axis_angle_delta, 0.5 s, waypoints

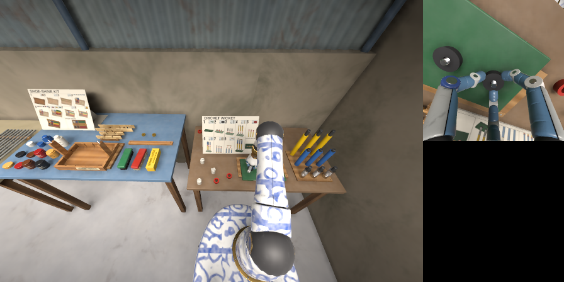R 553 -117 32, 0 0 -100, 0 100 0, 33, tips 0 -24 145, 21 12 146, -21 12 145. Base. Camera 19 153 918, 66 2 -75, 2 -100 0

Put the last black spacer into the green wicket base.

position: 0.0 0.0 -0.1; rotation: -0.14 -0.99 0.00 0.1; gripper: 5.1; thumb: 0.0 -1.2 0.0; index: 1.1 0.6 0.0; middle: -1.1 0.6 0.0
base: 0.0 0.0 0.0
